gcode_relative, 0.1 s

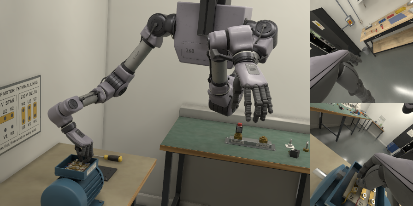R 350 -402 215, 0 0 -100, -22 98 0, 2, tips 15 38 125, 21 56 126, 5 56 125, -11 40 65, -27 38 59. L 565 263 599, 0 0 -100, -80 -61 0, 96, tips 15 12 123, 26 -105 124, 5 -106 125, -16 -106 122, -40 -102 103. Base. Camera 1638 436 883, -89 -37 -26, -40 91 7

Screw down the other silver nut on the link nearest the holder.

T1 G91 G1 X-0.3 Y0.2 Z-0.1 A0.0 B0.0 C-3.2 S0.0
T1 M100 (thumb) 0.5 2.2 -1.3
T1 M100 (index) 0.0 -1.0 -0.8
T1 M100 (middle) 0.0 -1.0 -0.7
